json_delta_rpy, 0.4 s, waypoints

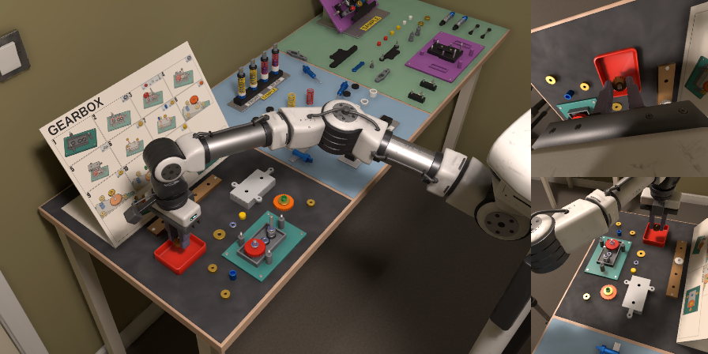R 666 496 57, -1 0 -100, 98 21 -1, 23. Camera -7 815 952, 55 -45 -70, -64 -77 0

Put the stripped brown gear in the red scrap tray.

{"arm": {"position": {"x": 0.0, "y": 0.0, "z": -4.0}, "rotation": {"roll": 0.0, "pitch": -0.4, "yaw": 0.0}, "grip": 0.13}}
